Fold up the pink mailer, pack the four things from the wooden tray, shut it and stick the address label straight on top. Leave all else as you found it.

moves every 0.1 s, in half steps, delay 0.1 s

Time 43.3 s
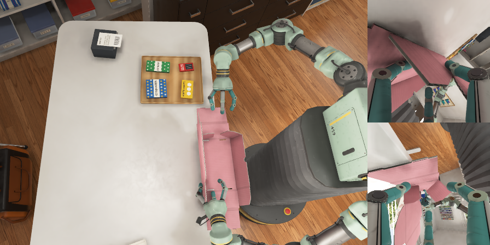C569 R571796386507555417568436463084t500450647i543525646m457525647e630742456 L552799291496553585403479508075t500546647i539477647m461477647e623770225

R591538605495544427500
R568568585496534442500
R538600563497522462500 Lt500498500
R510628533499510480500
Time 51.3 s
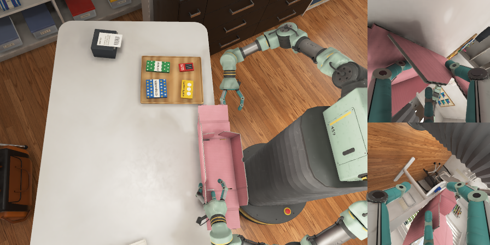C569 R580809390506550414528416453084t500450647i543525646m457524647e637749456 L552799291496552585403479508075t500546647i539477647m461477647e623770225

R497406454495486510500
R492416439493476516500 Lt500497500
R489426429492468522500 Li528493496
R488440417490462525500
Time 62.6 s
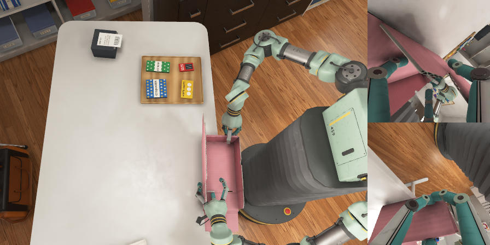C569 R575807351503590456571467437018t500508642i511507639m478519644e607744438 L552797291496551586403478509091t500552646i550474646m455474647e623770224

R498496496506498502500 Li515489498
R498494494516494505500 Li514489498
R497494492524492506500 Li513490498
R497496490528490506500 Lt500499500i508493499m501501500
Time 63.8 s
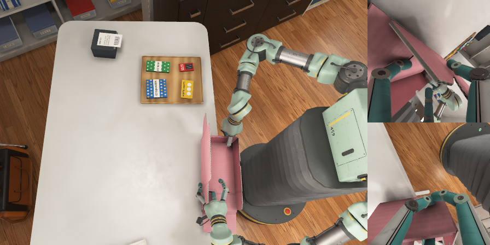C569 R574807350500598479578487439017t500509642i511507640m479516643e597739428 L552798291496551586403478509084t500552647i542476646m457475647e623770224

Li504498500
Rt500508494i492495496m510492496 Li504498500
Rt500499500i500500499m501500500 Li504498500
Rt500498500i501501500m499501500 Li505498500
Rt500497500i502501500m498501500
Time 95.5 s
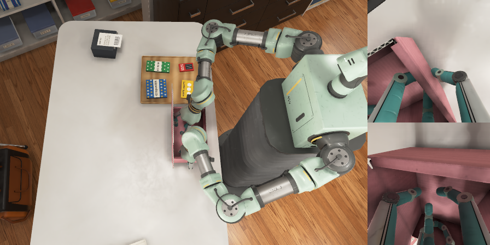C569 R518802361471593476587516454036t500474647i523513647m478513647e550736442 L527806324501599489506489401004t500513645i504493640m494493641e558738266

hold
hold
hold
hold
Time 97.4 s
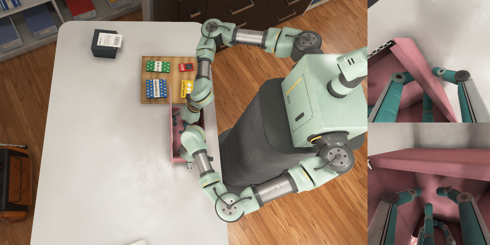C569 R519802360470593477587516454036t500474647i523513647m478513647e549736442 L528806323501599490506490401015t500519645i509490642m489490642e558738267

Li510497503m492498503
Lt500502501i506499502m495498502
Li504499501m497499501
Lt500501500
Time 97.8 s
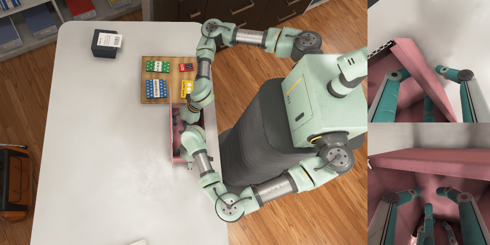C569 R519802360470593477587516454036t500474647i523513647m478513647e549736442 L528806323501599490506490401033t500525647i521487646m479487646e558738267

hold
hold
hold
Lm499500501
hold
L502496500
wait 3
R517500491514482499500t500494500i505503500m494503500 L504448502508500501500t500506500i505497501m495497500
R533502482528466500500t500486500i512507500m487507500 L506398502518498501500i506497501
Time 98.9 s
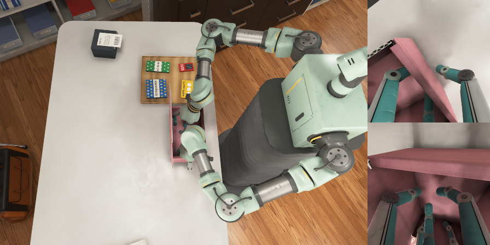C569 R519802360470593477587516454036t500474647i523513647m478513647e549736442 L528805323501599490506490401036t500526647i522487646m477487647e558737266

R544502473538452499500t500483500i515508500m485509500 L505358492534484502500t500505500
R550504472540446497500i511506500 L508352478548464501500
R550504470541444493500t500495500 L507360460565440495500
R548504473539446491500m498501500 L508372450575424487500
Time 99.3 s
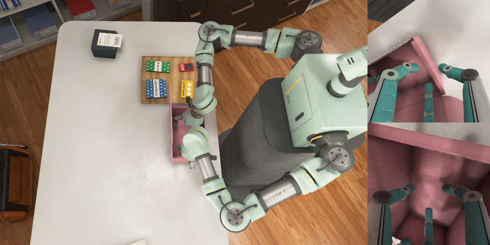C569 R525803357476596489596522482070t500457647i537521647m463521647e544729430 L528784323500600510517509402047t500532647i527484647m473484647e564732253

R533502480527462492500 L504382442580416476500
L496388442583414466500
R508498501504494498500 L475394452586418454500
R502498504 L448400464586424444500
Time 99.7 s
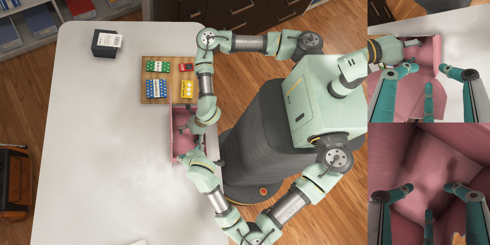C569 R531804353481598499598519505072t500456647i538522647m462522647e542726422 L528764315497586552561542433047t500532647i528484647m472484647e579740239

R502506504 L418408476589434436500
R502516502 L397422487587442432500
R502522500 L399472505575456439500
R502522500 L418522528558470450500
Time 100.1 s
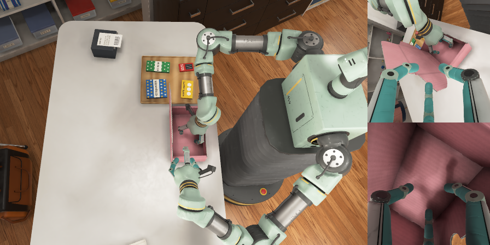C569 R531805354481598499598519506072t500456647i538522647m462522647e542727422 L515749311496552585592535483047t500532647i528484647m472484647e578747243

R502518502 L449556569536482469500
R504518504 L475558598519492489500
R502518504 L490532587504506524500
R502518504i499501501 L494506558498520556500
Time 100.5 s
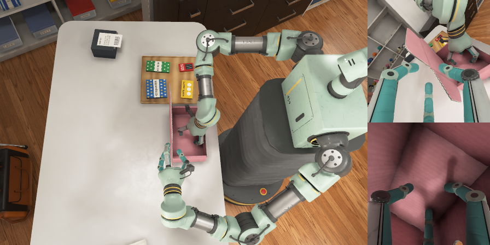C569 R531807353481598499598519506071t500456647i539521646m463521646e542728421 L506756322495534594598521498047t500532647i528484647m472484647e575757254

Rm499502501 L494486526494526580500
Ri499502502 L499480512494526590500
L508480507491522594500e510510495
Ri499503502m499503502 L516480505489516593500
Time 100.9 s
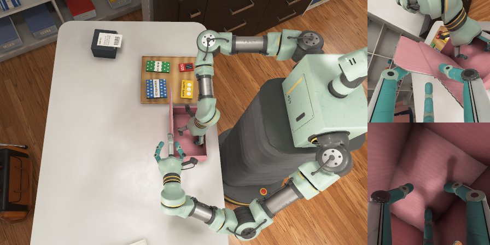C569 R531807353482598499598518506071t500456647i539521646m462521646e542728421 L505754327493534594579560484048t500532647i528484647m472484647e574757254

L524484506485510595500
L526486508483508595500i502501499
Rm498503502 L527490508479508597500t500496499
Ri498504502m498504502 L525494510475508596500i506502500
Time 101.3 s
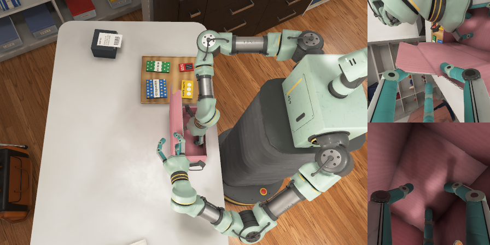C569 R531807353482598499598518506071t500456647i539521646m463521646e542728421 L509752328481534592536589474047t500535647i522483646m472484647e581761251

L527498510471508596500t500494499i508501501
L527500512469508594500i509501501
Rm497504501 L527504512465508592500t500493498i510502501
Ri498504502 L527508512461510591500i511502502
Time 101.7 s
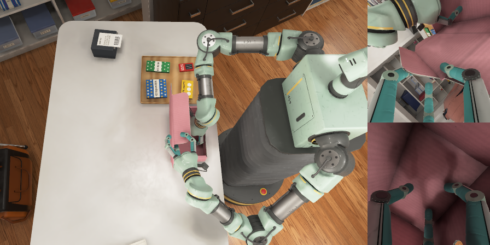C569 R531807353482598499598518506071t500456647i538521646m463521647e542728421 L513752329466535588486590459046t500533647i523483645m472484647e588764247

Rm497504501 L525512510459516589500i511503502
L524516508460522581500i512503502
Rm497505501 L516514505472520558500i512504502
L508510505484512531500t500502501i512504502
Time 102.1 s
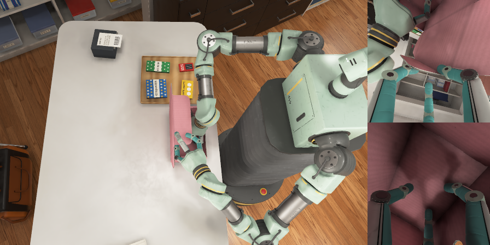C569 R531807354482598499598518506071t500456647i538521647m462521646e542728421 L517753330457534583443561445045t500528645i526483646m472484647e593765243

Ri499505502 Lt500502501
Lt500502501i510504501
Lt500502501
L502500496t500503501
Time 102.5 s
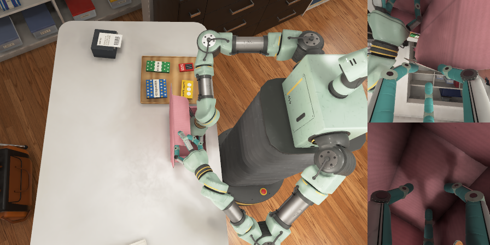C569 R530807353482598499598518506072t500456647i538522647m462522646e542728421 L517754330456534583436554445047t500530646i528484647m472484647e593765243

L511492459498502498500
Ri499504501 L518484413494506498500t500503501
L511490372488516495500i506504500e533444436
Ri500504501 L498506358482528493500i502504500e510432447
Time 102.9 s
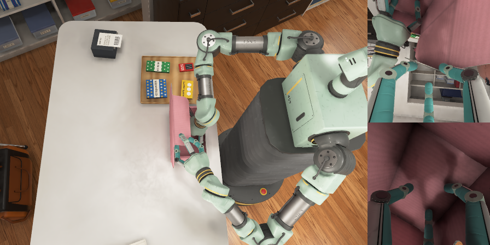C569 R530807354482598499598518506072t500456647i537522647m461522646e542728421 L519753322458535584435553445052t500533647i534484648m472484647e597760236

L478528364478538492500t500499500i497501500
Ri500504501 L462546381478542494500i493498499
Rm497505502 L448572418480538499500i493497499
L437596453484530503500
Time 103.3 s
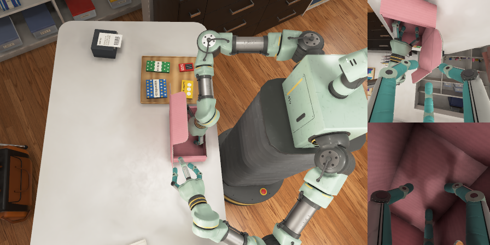C569 R530807353482598499598518506072t500456647i538522646m462522646e542728421 L516759300477547585427550453049t500532647i531485647m472484647e593750232

L431616479483526507500
L433616489485522509500
L450584494487516507500i499500500
L474544498
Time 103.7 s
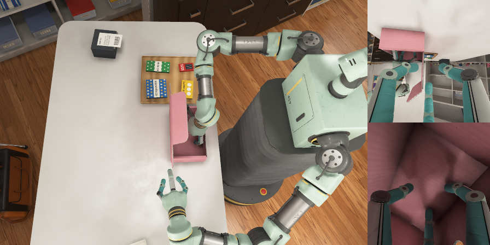C569 R530807353482598499598518506072t500456647i538522646m463522647e542728421 L505777295488553584419544461048t500532647i529484647m472484647e581749242

Ri499504502m496504502 L492514499
hold
Rm496504501
hold
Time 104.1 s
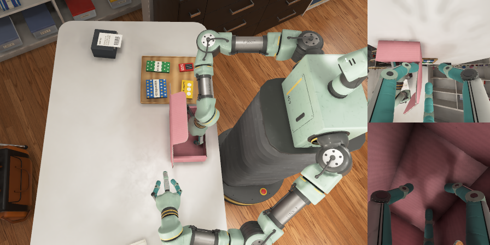C569 R530807353482598499598518506072t500456647i538522647m463522647e542728421 L503781295490554583418542462048t500532647i528484647m472484647e580749243

hold
Rm496505501
Ri499504501 L498498504
hold
hold
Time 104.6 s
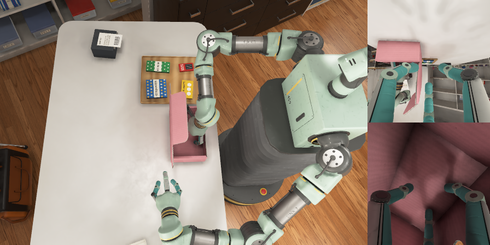C569 R530807353482598499598518506072t500456647i538522647m462522647e542728421 L502781295489555583418542462048t500532647i528484647m472484647e579749243

Rm495504501
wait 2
L502508550
L503516592
L503518594
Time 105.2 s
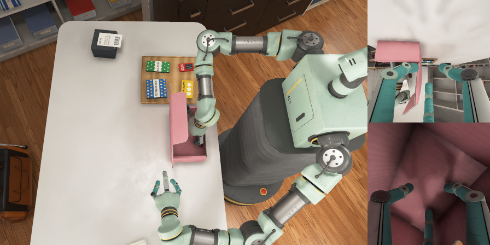C569 R530807353482598499598518506072t500456647i538522646m462522646e542728421 L502782298489555583418542462048t500532647i528484647m472484647e579751245

L508508557
Ri500504502 L533500512502496498500
Rm496505502 L565498495502490494500
L588496500507476484500e590542450
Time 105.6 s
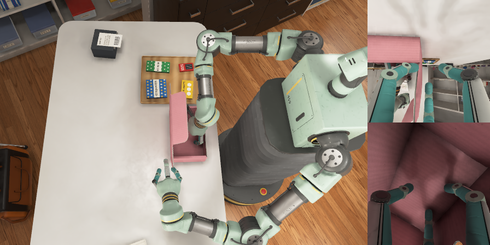C569 R530807354482598499598518506072t500456647i537522646m461522646e542728421 L505783308489554583418543461048t500532647i528484647m472484647e582755244

Ri501503502 L595492521512460477500
L587490550516450469500
L575486572518444467500m500497500
Rm495504501 L554484592523444466500m500495500
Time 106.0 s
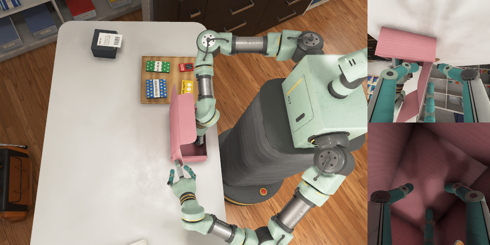C569 R531807353482598499598518506072t500456647i538522647m463522647e542728421 L519783311477552582435555447046t500532647i528484647m472490646e599763237

L533482603524444468500m499494501
Rm494504501 L502480606528442468500m500490501
L475480598528444470500m499489502
Ri500503501 L444484578526452474500m498490502
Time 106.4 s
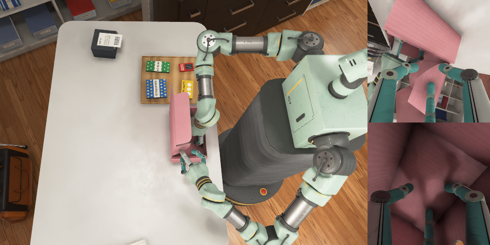C569 R531807353482598499598518506072t500456647i538522647m462522647e542728421 L523780326460547579466572440046t500532647i528484647m474487645e602773244

L428488553519466481500
L440492530
L465496514m496497501
L488498505500496498500m496498501
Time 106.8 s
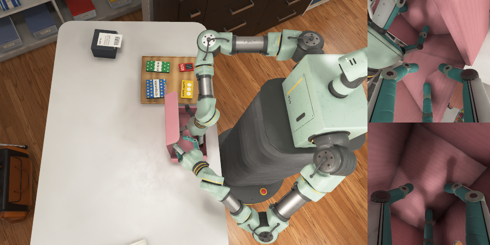C569 R530807354482598499598518506072t500456647i537522646m461522646e542728421 L513778334450543575485581443048t500532647i528484647m475480646e596777253

Lm496499501
Ri501503501
Lm496500501
Lm496501501
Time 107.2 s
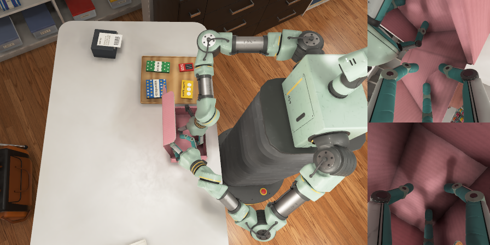C569 R531807354482598499598518506072t500456647i538522646m462522646e542728421 L512778334449544574486581443048t500532647i528484647m474479647e596777254

Ri502503502 Lm496502501
Rm496504502 Lm495502501
Lm495503501
Ri502504502 Lm495504500
L504500498500502502500m495504500
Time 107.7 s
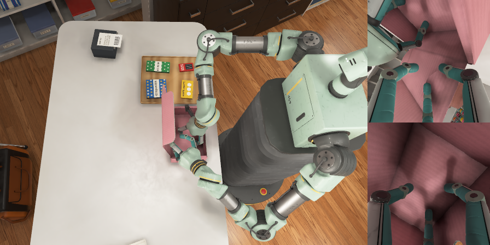C569 R531807353482598499598518506072t500456647i538522646m462522647e542728421 L512778335449544574486581443049t500532647i528484647m473481647e596777254

L533502488496510506500m496504500
L562506472489520509500m496504500
L572510445481538519500m498503500
L558514420474552528500
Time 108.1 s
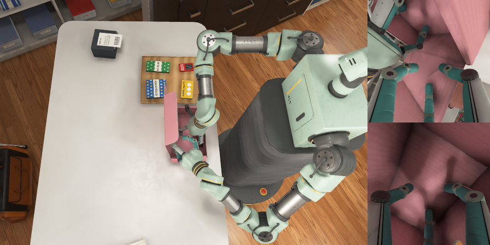C569 R530807353482598499598518506072t500456647i538522647m462522647e542728421 L518779332453545576479578441049t500532647i528484647m469485647e601775247

L523514399471562534500
Ri502504501m495504501 L495512397473564534500m501499500
L483504425484546527500m503498500
L489500461491526515500m503498500
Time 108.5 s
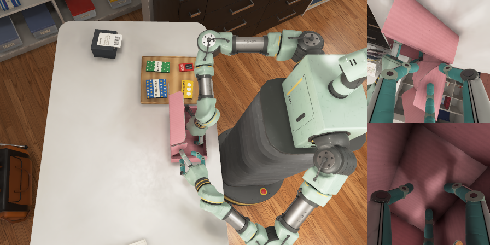C569 R531807353482598499598518506072t500456647i538522647m462522647e542728421 L523782316471550581447562443049t500532647i528484647m469486647e601763236

hold
Rm494503501
hold
L502498502500500500500
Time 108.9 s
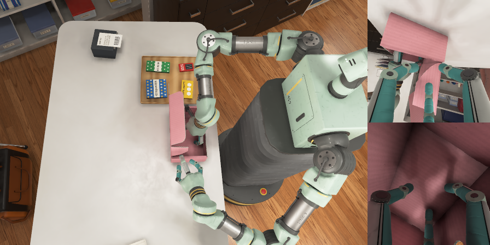C569 R530807353482598499598518506072t500456647i538522646m462522646e542728421 L522782313474551582440558445048t500532647i528484647m472484647e600762236

hold
R504492504t500509500i493497501m506497501 L524496504t500508500i507496500m494496500
R504444504t500503499i497498500m503498500 L566492507498502502500t500512500i510494500m490494500
R505396508t500511498i485492497m515492497 L595486519483508509500e548488467
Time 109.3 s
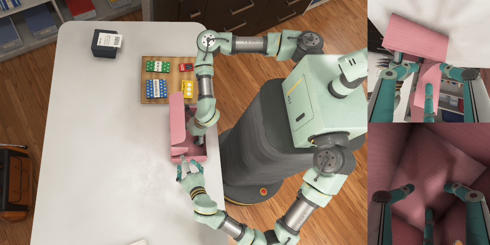C569 R531806354482598499598518506064t500462647i535521647m464521647e542727422 L525782314474551582440558445060t500539647i533481647m467481647e603762234

R511356515498502504500t500521494i473484490m528484490 L603480540458518523500t500505499
R515362543486506501500t500528490i467481484m534481484 L590476561437532536500
R512392585468512500500t500496502i504502503m496502503 L565478571423542543500
R501428624450520496500t500487506i516509508m484509508 L543482577417548540500
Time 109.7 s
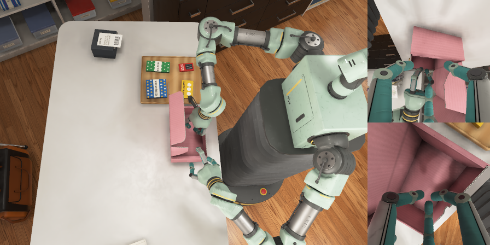C569 R532784359481598493598519502010t500482641i509505638m491505638e543714433 L540780321476569569424531443071t500544646i538478647m462478647e601756231

R495454648438524496500e613540739 L526484582413552536500
R491468658432526491500e651548739 L508490589414554528500
R491474658431526489500i503502501 L487498599412554520500
R473480646429526483500 L466510604415550512500
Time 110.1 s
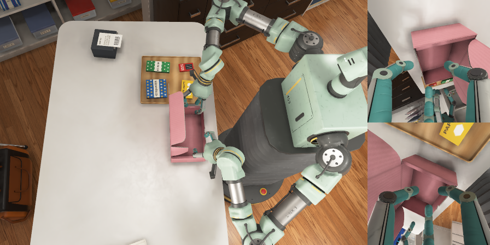C569 R531778382482590461598512482047t500468647i527516646m473516646e564721472 L542779334478590536407492464071t500544646i538478647m462478647e572744247

R444490630430524473500e631552604 L450522607417546504500
R412500608434522467500 L448540588432536501500
R394510583440518464500 L452564557456524499500e442454632
R388516558448516464500 L462584527478512498500
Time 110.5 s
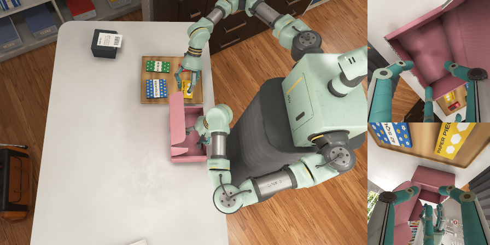C569 R519777402489572432594485470047t500468647i527516647m473516646e581729484 L534786349481598502402481491071t500544646i538478647m462478647e552729278

R391520532458510467500 L476594504
R395526512466506471500 L488596497e507544515
R406526503474504476500 L498590498e507540513
R436520499 L502562500e505528510
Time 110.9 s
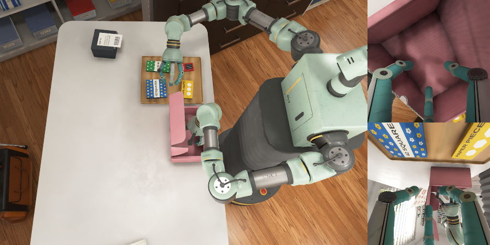C569 R501781405498557418588462471047t500468647i527516647m473516646e570736473 L530801350482598499402482494071t500544646i538478647m462478647e552734282

R468508500493502491500
L502506500500500502500
L504498498
R504496498
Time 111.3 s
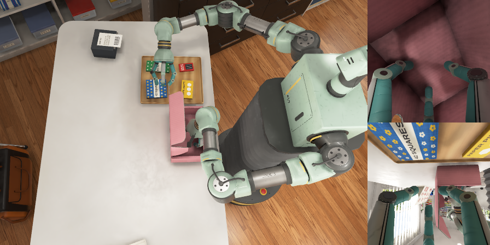C569 R497782406499554416586458472047t500468647i527516647m473516646e566737469 L530806351481598499402481494071t500544646i538478647m462478647e552736282

hold
hold
hold
R502498496 L502498494
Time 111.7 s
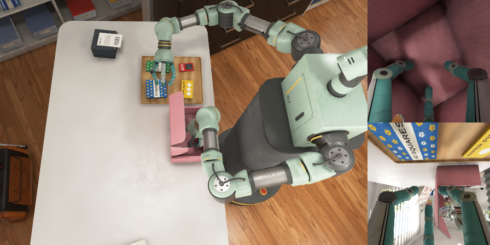C569 R497782406499554416586458472047t500468647i527516647m473516646e566737469 L530806350481598499402481494071t500544646i538478647m462478647e552736282

hold
R504496496
hold
hold
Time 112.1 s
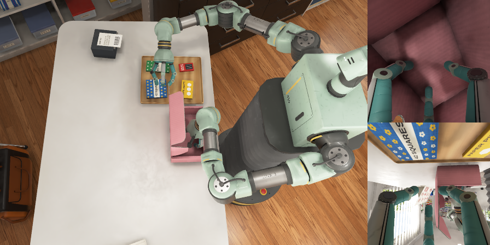C569 R497782405499554416586458472047t500468647i527516647m473516646e566737469 L531806350481598499402481494071t500544646i538478647m462478647e552736282

L502504498
R505498490 L502512498
R506504448 L502518500
R509508408 L502520500
R506508410
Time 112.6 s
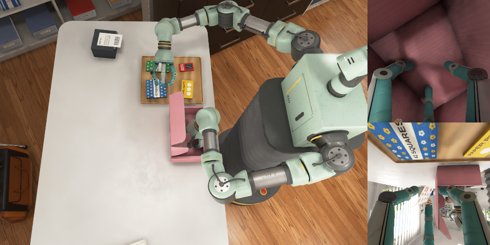C569 R497783402499554416586458472047t500468647i527516647m473516646e565739467 L531807350481598499402481494071t500544646i539478646m463479646e553737282

R510504447500502500500
R533500490500504498500 Lm498498501
R563498513498510496500 L500516498i499498501
R588494508497524486500
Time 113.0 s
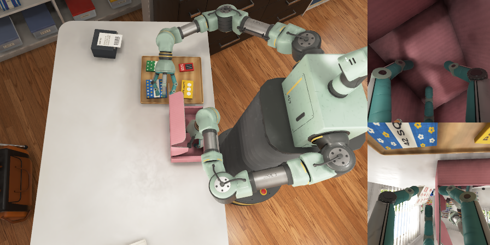C569 R500784393499554416586457471047t500468647i527516647m473516646e568740469 L531807350482598499402482494071t500544646i539479646m463479646e552737282

R599492491492540475500 Li498498502m498498502
R595488463488550467500
R585486440484554465500m500503500 Lm497498502
R563484426484550469500m500505501e528490524 Li497498502m496498502
